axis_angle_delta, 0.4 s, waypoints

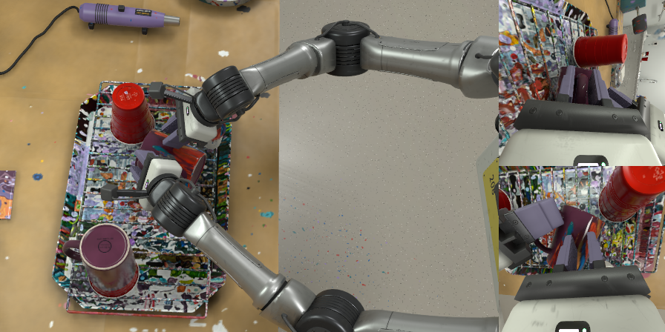R 655 -202 136, 57 9 -82, 15 -99 -1, 21. L 708 -145 118, 45 -74 -49, -25 -64 73, 25. Camera 585 433 1275, -6 -45 -89, -100 -2 8

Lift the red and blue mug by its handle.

right position: 0.0 0.0 -0.6; rotation: -0.87 0.42 -0.25 0.7; gripper: 2.1
left position: -0.1 0.0 0.0; rotation: 0.18 0.03 -0.98 0.4; gripper: 0.0
